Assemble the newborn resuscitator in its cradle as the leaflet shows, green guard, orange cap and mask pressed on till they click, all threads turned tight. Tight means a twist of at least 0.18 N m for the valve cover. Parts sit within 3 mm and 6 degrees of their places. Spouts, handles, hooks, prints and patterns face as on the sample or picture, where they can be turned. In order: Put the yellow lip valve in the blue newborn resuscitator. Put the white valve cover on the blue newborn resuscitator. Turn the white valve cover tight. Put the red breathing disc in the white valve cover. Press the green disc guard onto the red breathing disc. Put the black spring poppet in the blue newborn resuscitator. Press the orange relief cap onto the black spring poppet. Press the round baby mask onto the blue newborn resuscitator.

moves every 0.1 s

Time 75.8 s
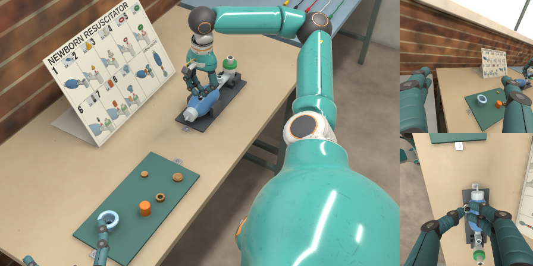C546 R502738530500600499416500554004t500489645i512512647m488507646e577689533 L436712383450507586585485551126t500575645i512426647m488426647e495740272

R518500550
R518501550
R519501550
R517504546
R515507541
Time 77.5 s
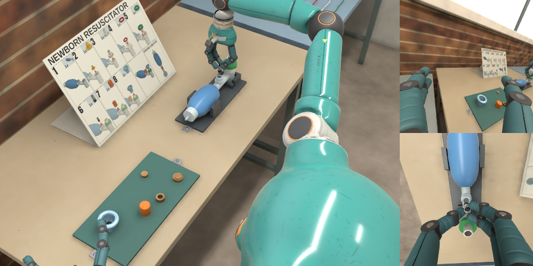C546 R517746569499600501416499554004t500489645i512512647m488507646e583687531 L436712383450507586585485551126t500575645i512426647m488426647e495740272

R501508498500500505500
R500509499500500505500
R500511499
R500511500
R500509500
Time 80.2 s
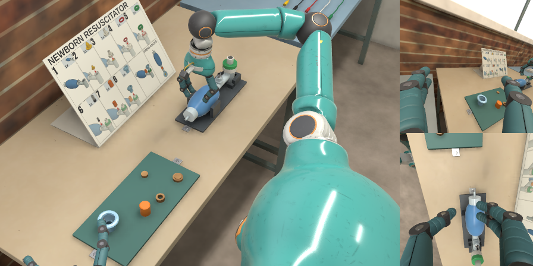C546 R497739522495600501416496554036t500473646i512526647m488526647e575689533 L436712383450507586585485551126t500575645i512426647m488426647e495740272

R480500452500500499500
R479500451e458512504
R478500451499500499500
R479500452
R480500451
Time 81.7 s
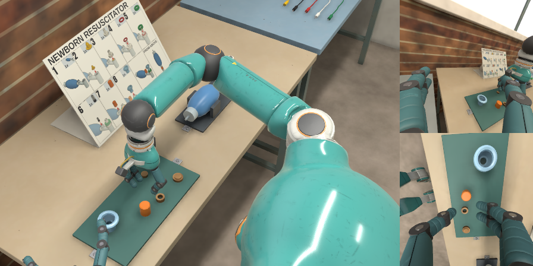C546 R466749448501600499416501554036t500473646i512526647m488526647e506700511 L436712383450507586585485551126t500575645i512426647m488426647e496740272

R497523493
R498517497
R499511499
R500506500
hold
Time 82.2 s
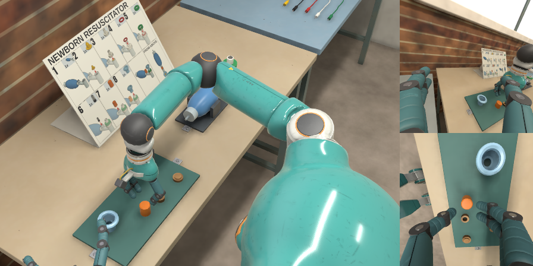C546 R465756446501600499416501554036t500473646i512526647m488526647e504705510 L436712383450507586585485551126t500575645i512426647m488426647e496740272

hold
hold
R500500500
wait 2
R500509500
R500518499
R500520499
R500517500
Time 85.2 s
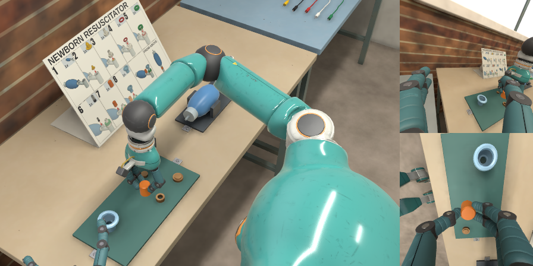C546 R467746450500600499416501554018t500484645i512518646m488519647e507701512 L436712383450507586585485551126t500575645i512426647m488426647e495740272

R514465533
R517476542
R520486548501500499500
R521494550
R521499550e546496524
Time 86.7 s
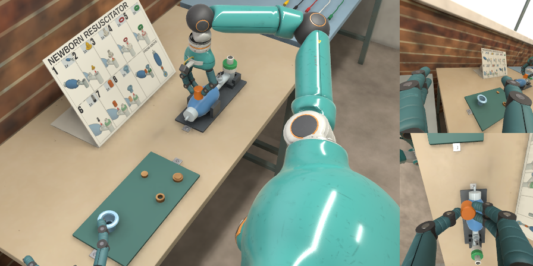C546 R501737531499600499416500554018t500484645i512518646m488519647e574689533 L436712383450507586585485551126t500575645i512426647m488426647e495740272

R520500549501500499500
R520500549
R520501549
R519503547
R517504541
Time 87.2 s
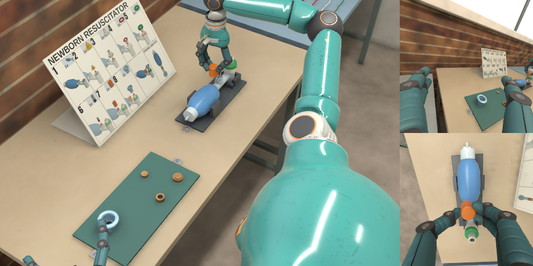C546 R512738557500600500416500554018t500484645i512518646m488519647e582687531 L436712383450507586585485551126t500575645i512426647m488426647e495740272

R514506533
R510509526
R507510518
R503509509
R501507503500500500500
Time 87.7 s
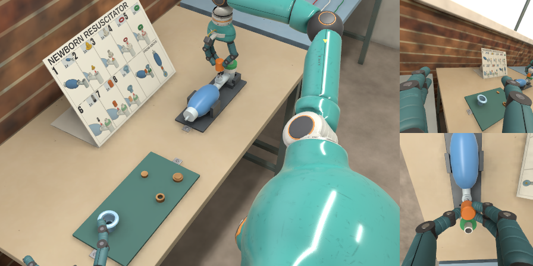C546 R517742568500600500416500554018t500484645i512518646m488519647e582687531 L436712383450507586585485551126t500575645i512426647m488426647e495740272

R500504500
R500501500
hold
hold
Rt500519492i500483493m500482493
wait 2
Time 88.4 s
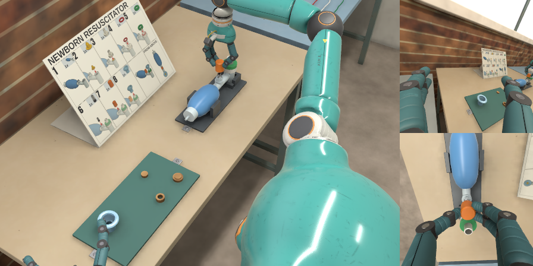C546 R517743568500600500416500554018t500483645i512517646m488518647e582687531 L436712383450507586585485551126t500575645i512426647m488426647e495740272

R500503499500500501500t500529485i500477489m500475489
R501507498501500502500t500533481i500473487m500472486
R501510498501500503500t500534480i500472487m500471486
R501512499501500503500
R500514499501500502500i500472486m500471486
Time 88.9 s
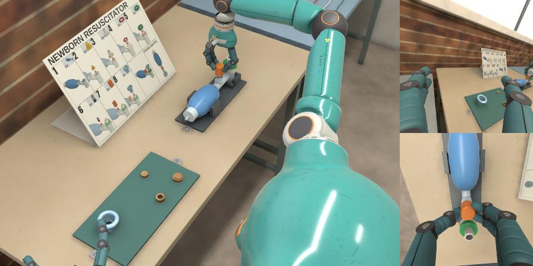C546 R517747567496600502416496554017t500484645i512517646m488518646e585686530 L436712383450507586585485551126t500575645i512426647m488426647e495740272

R499514499
R500511500
R500508500
R500506500
R500506500
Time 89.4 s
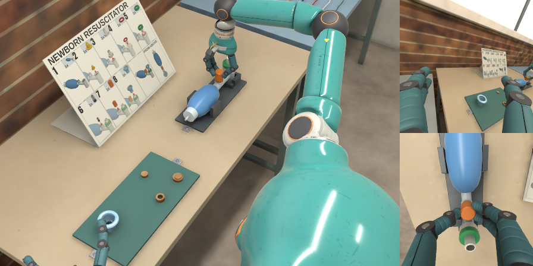C546 R517752567496600502416495554017t500484645i512517646m488518646e585686530 L436712383450507586585485551126t500575645i512426647m488426647e495740272

R500506500
R500508500
R500510500
R500512500
R500513500t500534479i500473487m500472487
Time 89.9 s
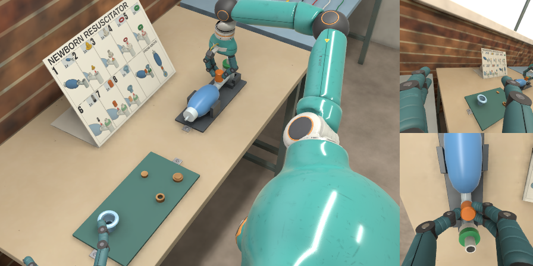C546 R517753567495600503416494554016t500484644i512517646m488518646e585686530 L436712383450507586585485551126t500575645i512426647m488426647e495740272

hold
R500510500
R500507500
R500504500
R500502500
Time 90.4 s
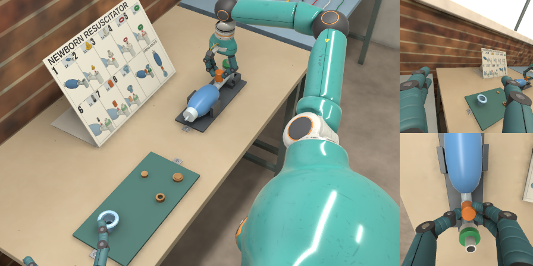C546 R517753567495600503416494554016t500485644i512518646m488519646e585686530 L436712383450507586585485551126t500575645i512426647m488426647e495740272

R500502500
hold
R500502500
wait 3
R500503500
R500506500
R500510500
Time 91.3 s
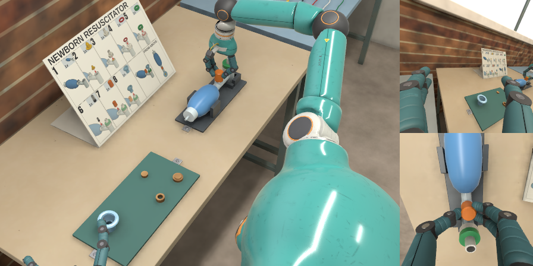C546 R517753567495600503416494554016t500485644i512518646m488519646e585686530 L436712383450507586585485551126t500575645i512426647m488426647e495740272

R500512500
R500514500
R500515500
hold
R499511500
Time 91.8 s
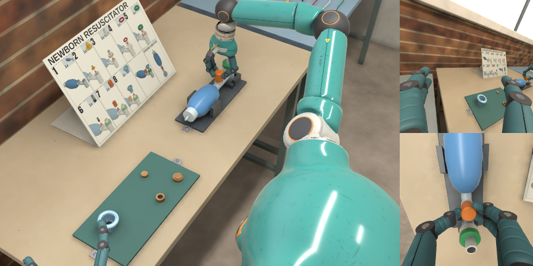C546 R517753567494600503416494554016t500485644i512518646m488519646e585686530 L436712383450507586585485551126t500575645i512426647m488426647e495740272

R499508500
R499504500
R500501500
R500500500
hold
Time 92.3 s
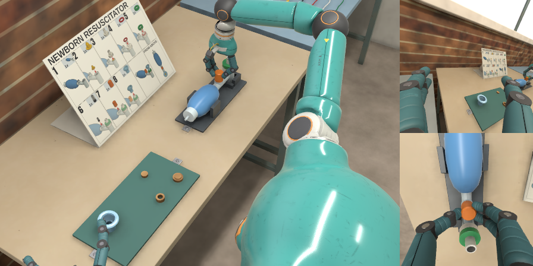C546 R517753567495600502416495554016t500485644i512518646m488519646e585686530 L436712383450507586585485551126t500575645i512426647m488426647e495740272

hold
Rt500518492i500485495m500485495
R500500500t500499500i500499500m500499500
R499499500t500499500i500501500m500501500
R499497500t500498500i500503500m500503500
R500490499t500498500i500504500m500504500
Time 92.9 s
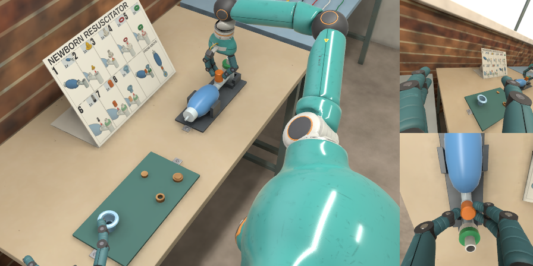C546 R517752567496600502416495554022t500482645i512520647m488521647e585686530 L436712383450507586585485551126t500575645i512426647m488426647e495740272

R499481497t500492500i500508500m500508500
R493474486t500481500i500516500m500516499
R486472475t500482501i500515500m500514500
R481479464
R477488458t500494500
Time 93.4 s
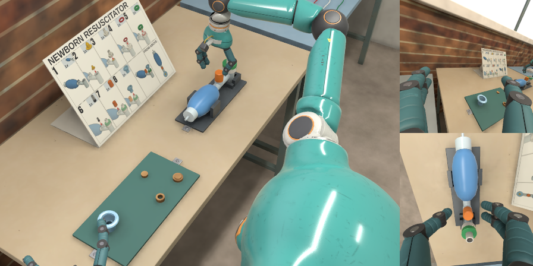C546 R511740557496600502416495554056t500463646i512536647m488536647e584685530 L436712383450507586585485551126t500575645i512426647m488426647e495740272

R476495456500500499500
R475498455
R475500454
R475501455
R475500455499500500500
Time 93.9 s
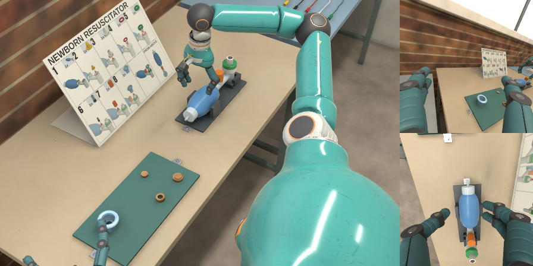C546 R497739532497600502416496554060t500461645i512538646m488538647e573691534 L436712383450507586585485551126t500575645i512426647m488426647e495740272

R475500455e466513505
R475500455e462510502
R475500454499500499500
R475500454
R475501455
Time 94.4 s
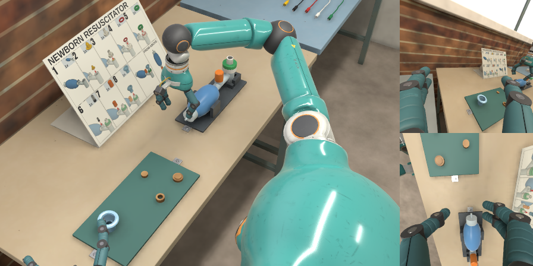C546 R483738506498600501416498553060t500461645i512538646m488538647e551698535 L436712383450507586585485551126t500575645i512426647m488426647e495740272

R475500455
R475500455499500500500
R475500454e456498482
R475501454e459491479
R475500455499500500500e461494477
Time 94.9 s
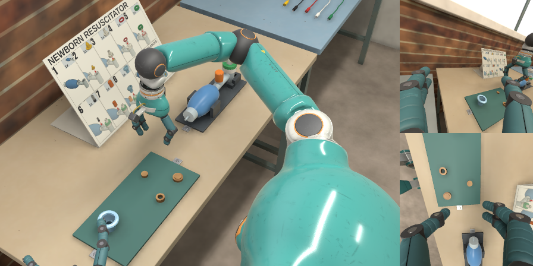C546 R469738481499600501416499553060t500461645i512538646m488538647e526699526 L436712383450507586585485551126t500575645i512426647m488426647e495740272

R475500454e460495473
R475500455499500500500e464490471
R475501454e465492468
R475500454499500500500
R475504455
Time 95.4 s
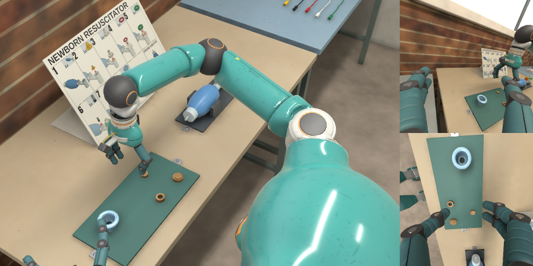C546 R455739456500600500416500554060t500461645i512538646m488538647e505696509 L436712383450507586585485551126t500575645i512426647m488426647e496740272

R476509457
R478515460499500500500
R483521468
R488526477
R493526487
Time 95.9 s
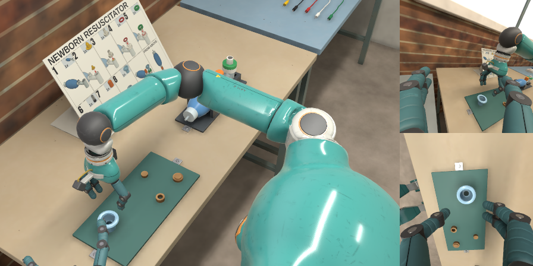C546 R444748436501600499416501554060t500461645i512538646m488538647e493701493 L436712383450507586585485551126t500575645i512426647m488426647e496740272

R496523494500500500500
R498516497e499505499
R500511499
R500505500
R500502501
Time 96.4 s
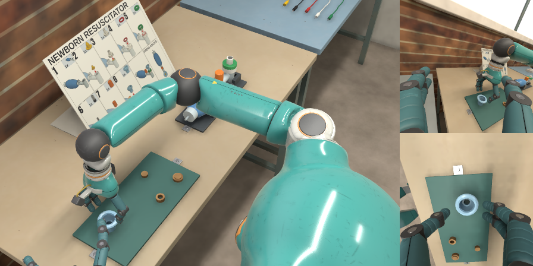C546 R443756434501600499416501554060t500461645i512538646m488538647e492704491 L436712383450507586585485551126t500575645i512426647m488426647e495740272

hold
hold
R500500500
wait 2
R500506500
R500511499500500501500
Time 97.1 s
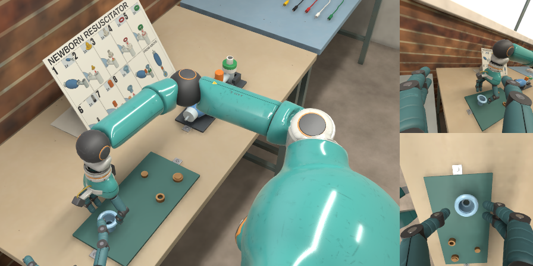C546 R443758435501600499416501554060t500461645i512538646m488538647e492705492 L436712383450507586585485551126t500575645i512426647m488426647e495740272

R501512499
R500510499
R500508500
R500505500
hold
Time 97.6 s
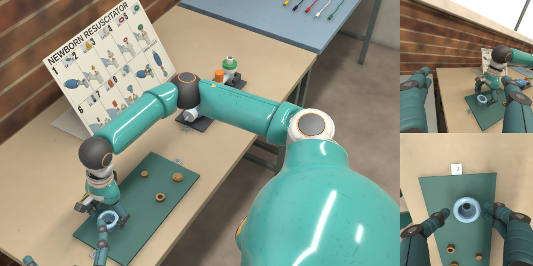C546 R443762434500600499416500554060t500461645i512538646m488538647e492707492 L436712383450507586585485551126t500575645i512426647m488426647e495740272

hold
R500500500
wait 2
Rt500505500i500495500m500495500
hold
Rt500505500i500495500m500495500
Rt500505500i500495500m500495500
Rt500505500i500495500m500495500
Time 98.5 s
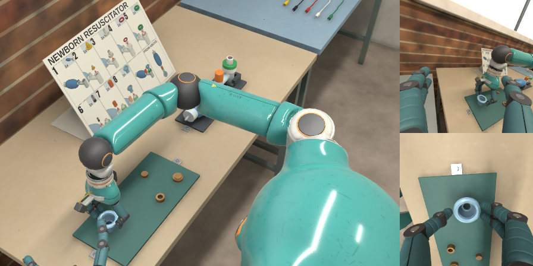C546 R443762434500600499416500554049t500466645i512532647m488532647e492708492 L436712383450507586585485551126t500575645i512426647m488426647e495740272

Rt500505500i500495500m500494500
Rt500499500i500499500m500499500
Rt500503499i500498499m500497499
Rt500506499i500496499m500496499
Ri500497499
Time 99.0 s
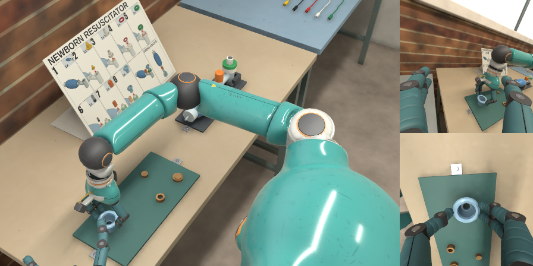C546 R443762434500600499416500554045t500468645i512530646m488530647e492708492 L436712383450507586585485551126t500575645i512426647m488426647e495740272

R500495500i500497500
R500485500t500506499i500496500m500496499
R501471502
R502459504i500496499m500495499
R506454511
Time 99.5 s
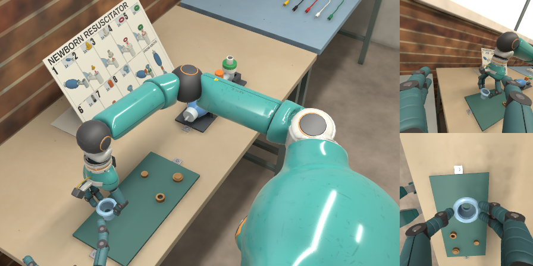C546 R444748436500600499416500554044t500468645i512530647m488530647e492702492 L436712383450507586585485551126t500575645i512426647m488426647e495740272

R512456521501500500500e512475515
R517464532e519478525
R522475541e526482534
R524486545e533485538
R526495547e534492537
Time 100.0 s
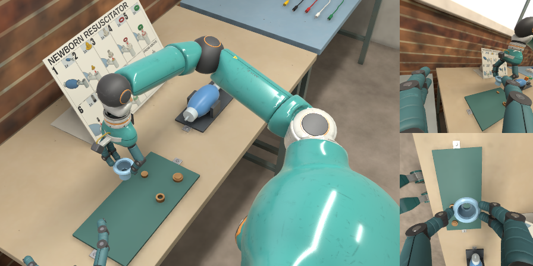C546 R454734453499600500416500554044t500468645i512530646m488530647e504691507 L436713383450507586585485551126t500575645i512426647m488426647e496740272

R526498547e537497536
R526501548
R526501548501500500500
R526500547
R526500548
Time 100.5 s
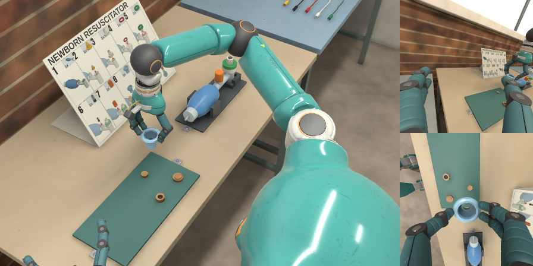C546 R470733482499600500416499554044t500468645i512530646m488530647e527691525 L436712383450507586585485551126t500575645i512426647m488426647e495740272

R525500547
R526500547
R526500548
R526500548
R526500548501500499500
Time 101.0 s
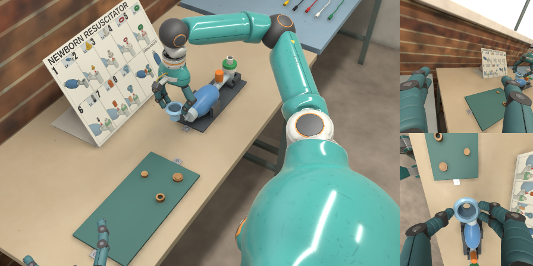C546 R484733509499600500416499554044t500468645i512530646m488530647e552691533 L436712383450507586585485551126t500575645i512426647m488426647e495740272

R525500547
R525500547
R526500548
R526500547
R525500546
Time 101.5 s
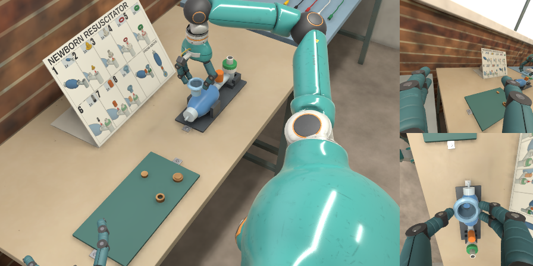C546 R499733535499600500416499554044t500468645i512530646m488530647e572689533 L436712383450507586585485551126t500575645i512426647m488426647e495740272

R525500547
R526500548
R526500548
R526500547
R525500547
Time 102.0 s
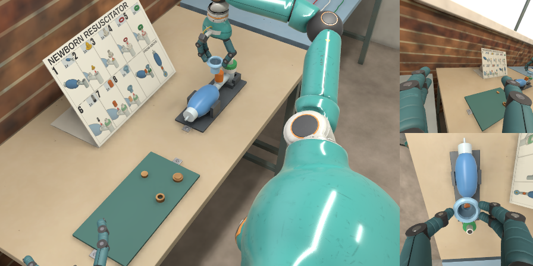C546 R514733561499600500416499554044t500468645i512530646m488530647e582687531 L436712383450507586585485551126t500575645i512426647m488426647e495740272

R523500543
R521501539
R518501533
R514502526
R509502519
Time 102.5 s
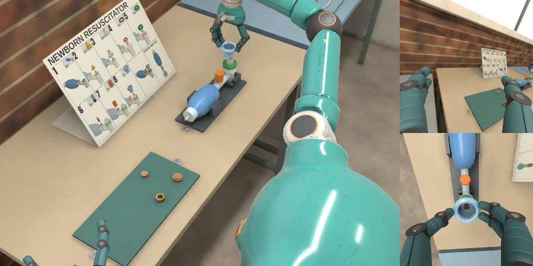C546 R524734580499600501416498554044t500468645i512530646m488530647e581688531 L436712383450507586585485551126t500575645i512426647m488426647e495740272

R506503513500500500500
R504502507
R501501502
hold
hold
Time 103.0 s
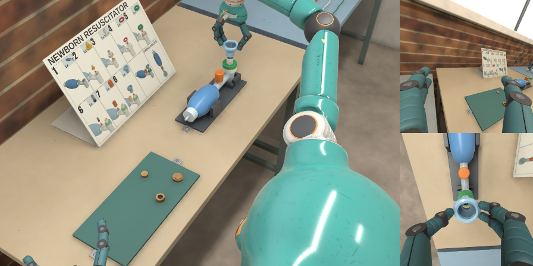C546 R525735583499600501416498554044t500468645i512530646m488530647e580688532 L436712383450507586585485551126t500575645i512426647m488426647e495740272

R500500500
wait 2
R500503499499500499500
R500506498
R500510498
R500512499499500500500
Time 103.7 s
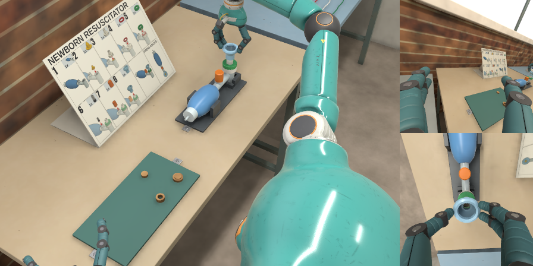C546 R525738582500600500416500554044t500468645i512530646m488530647e581688532 L436712383450507586585485551126t500575645i512426647m488426647e495740272

R500511500
R500508500
R500504500
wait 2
R500503500t500508498i500495499m500494499
R500504500t500515496i500490498m500489498
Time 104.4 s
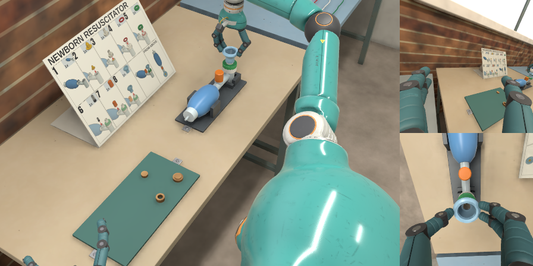C546 R525741582499600499416500554044t500469645i512530646m488530647e581688532 L436712383450507586585485551126t500575645i512426647m488426647e495740272

R500507500t500522493i500484496m500483496
R500510500t500522493i500483496
R500513500m500482495
R499515500
R499516501
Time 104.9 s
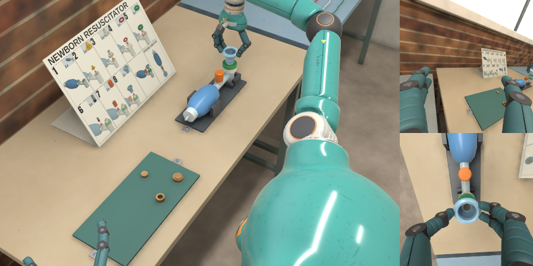C546 R525741582498600500416498554043t500470644i512529646m488530646e581688532 L436712383450507586585485551126t500575645i512426647m488426647e495740272

hold
R499512501
R499508501
R499504501
R500501500
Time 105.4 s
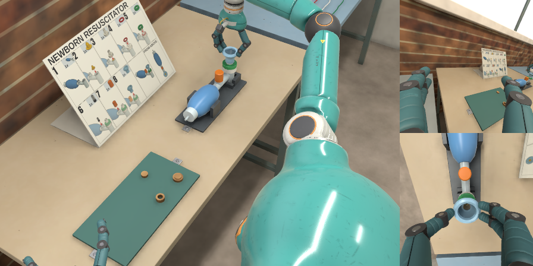C546 R525741582499600500416499554042t500470644i512529646m488530646e581689532 L436712383450507586585485551126t500575645i512426647m488426647e495740272

R500501500
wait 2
R500501500t500511498i500492499m500491499
R500500500t500500499i500499500m500500501
Rt500499500i500501500m500501500
R500498500t500498500i500503500m500502500
R500489500t500497500i500504500m500504499
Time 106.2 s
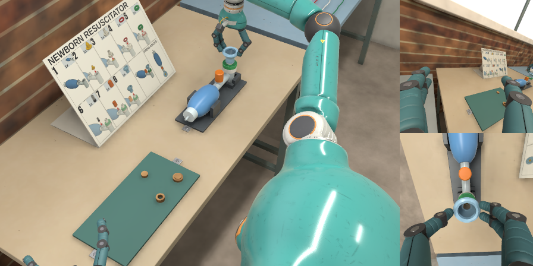C546 R525740582499600499416500554047t500468645i512531646m488532647e581688532 L436712383450507586585485551126t500575645i512426647m488426647e495740272

R500480500502500501500t500492500i500508500m500508500
R501478498508500503500t500484501i500516500m500516500
R502478496514500505500t500481501i500519500m500518500
R503479494517500506500m500514500
R503480493517500506500
